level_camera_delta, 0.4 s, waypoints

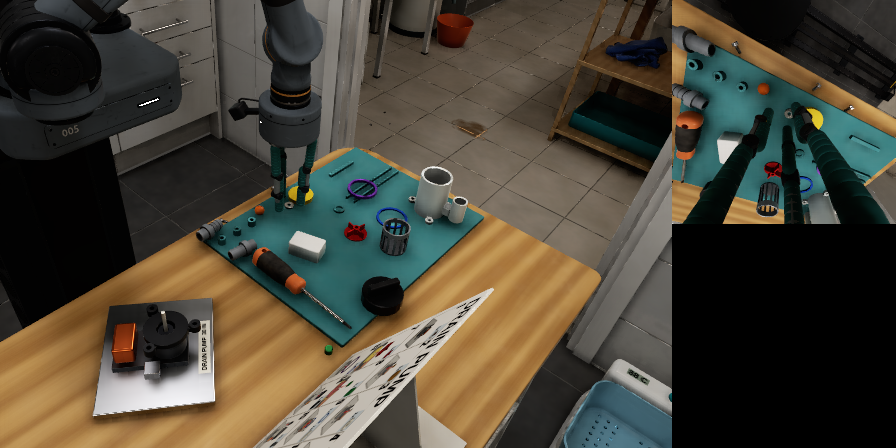R -36 635 797, 0 100 0, -47 0 88, 33. Base. Camera 672, 5 65 75, 100 -8 0

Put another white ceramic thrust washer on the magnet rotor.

R499513501500499500485 B500500500
